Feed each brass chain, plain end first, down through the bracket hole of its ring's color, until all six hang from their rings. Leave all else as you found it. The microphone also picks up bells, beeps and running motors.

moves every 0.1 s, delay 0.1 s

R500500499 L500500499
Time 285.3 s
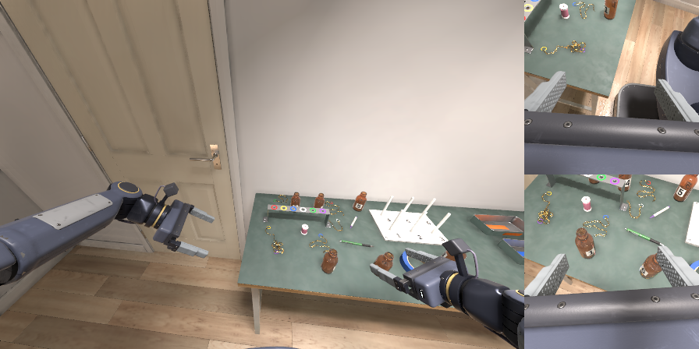C535 R587615315480562576594491532110e544539230 L463608328578562503510493401110e421541255

R500498499 L500498499
R500493499e500493500 L500493500e500493500
R500486500e501485500 L500485500e500486500
R500479500e501479500 L500479500e500479500
R500474500e498478499 L500474499e500478499
R500472499e497478499 L500473499e500478498
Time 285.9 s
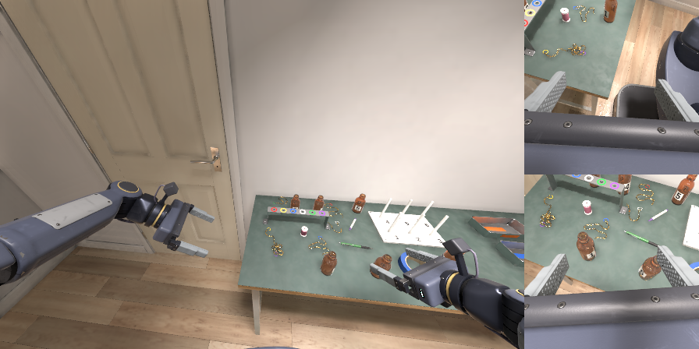C535 R585613316479562576594491534110e544537230 L462606327578562505512493401110e421538252

R500474499e498479499 L500474499e500478498
R500476499e499478500 L500476499e500478499
R500478499e500478500 L500478499e500478500
R501478499e501478500 L500478499e500478500
R500478500e501478500 L500478500e500478500
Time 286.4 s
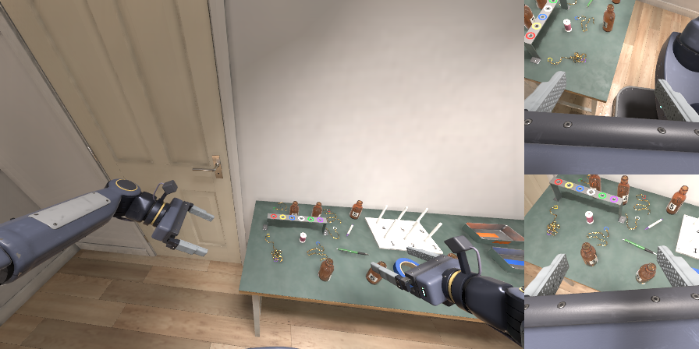C535 R586612314481562576594491532110e541538229 L462606328578563503510493401110e420539254

R500479500e501478501 L501478500e500478501
R500479499e500478500 L500478499e500478500
R501478499e500478500 L500478499e500478500
R500478499e500478500 L500479499e500478500
R500479499e501478500 L501479499e500478501
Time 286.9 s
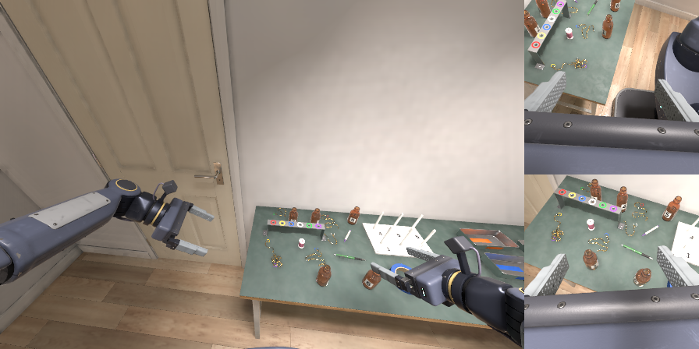C535 R587613313480562576594491532110e543538228 L463606326578563503510493401110e421539252

R500482499e502478501 L500482499e500478502
R500487500e504480502 L500487500e500481503
R500494500 L500494500
hold
hold
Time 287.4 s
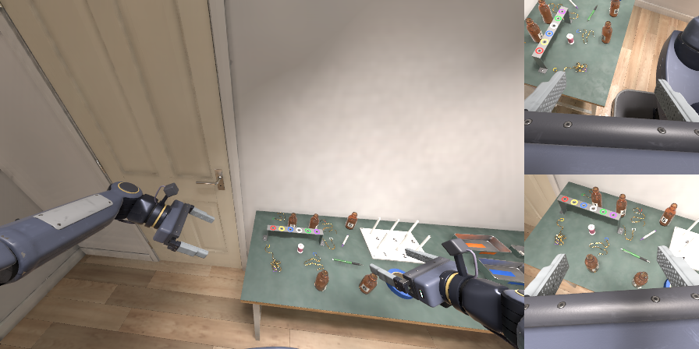C535 R586614313481562576594491532110e543539229 L463608327578563503510493401110e420540254

hold
hold
B501501500
B508505500
B520514500
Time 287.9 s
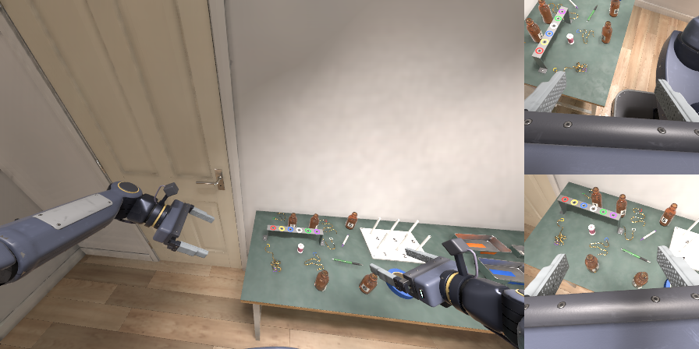C535 R586614314480562576594491532110e542539230 L463607327578563503509493401110e419540254

B533522500
R497500503 B539526500
B535524500
B526518500
hold
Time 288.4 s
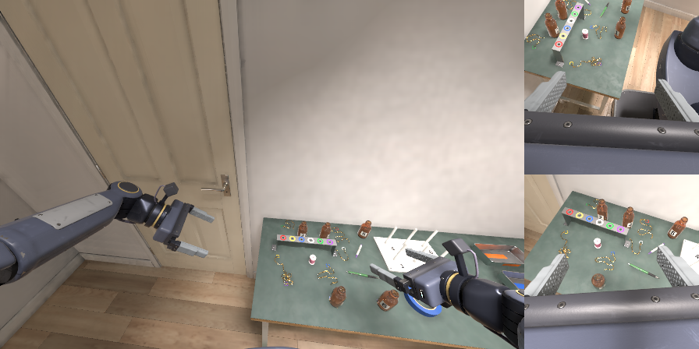C535 R584614317480562576594491533110e542539231 L460608330578562503511492401110e419540255

hold
hold
hold
hold
hold
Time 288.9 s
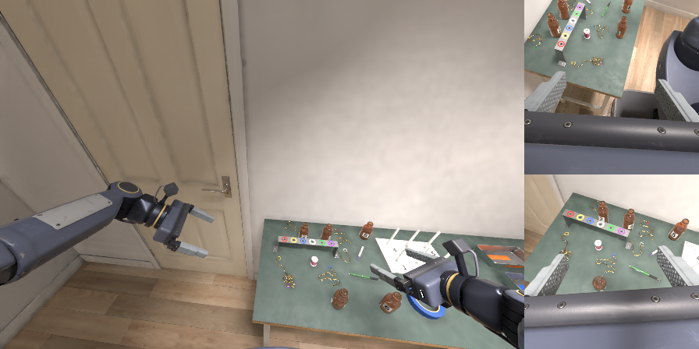C535 R585614315480562576594491533110e543539230 L462608328578563504511493401110e420540254

hold
hold
R495506503499504500460 L502498499501500493500
R489512509498508500460 L502497500501499486500
R482520515497512500460 L502496500501498482500
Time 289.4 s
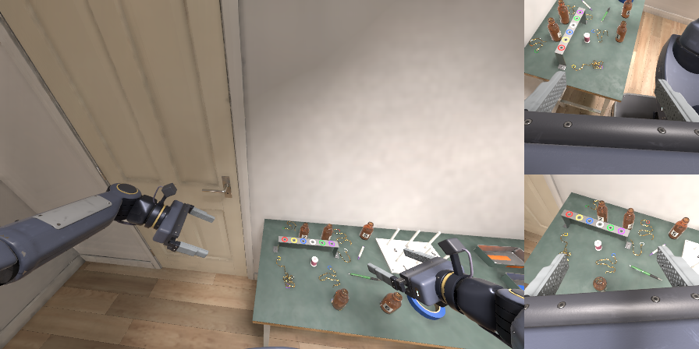C535 R583617317483563576596492528110e542539229 L462607327583555505510492401110e420541255

R477527520496516500500 L502495500502498482500
R473533522495519500460 L501496500502499488500
R472534522495520501460
R477527517496515501460
R483520512497510501464
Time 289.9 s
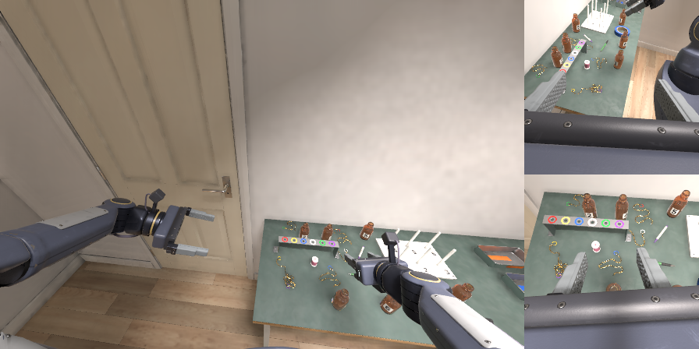C535 R571633327506569572600494498045e549539230 L463607328591540506510493401110e419542258

R486516509498508501500e560502511
R486517508497508501500e559504522
R484519513497509501500e550503544
R477526518496511501500
R469533523496512501500
